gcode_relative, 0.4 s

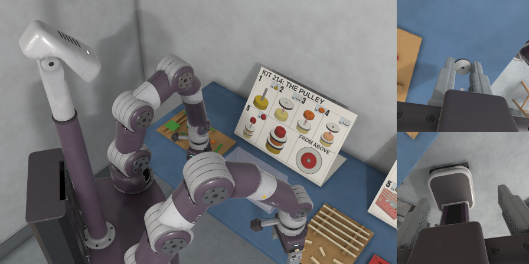R 427 -169 233, 0 0 -100, 0 -100 0, 94. L 304 327 62, -1 1 -100, -66 -76 0, 24. Base. Camera 60 -737 1319, 16 69 -70, 97 -23 0

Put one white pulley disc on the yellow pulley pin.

T1 G91 G1 X0.0 Y-0.3 Z-0.1
T2 G91 G1 X24.5 Y-86.4 Z2.5 A0.3 B0.0 C7.6 S16.1
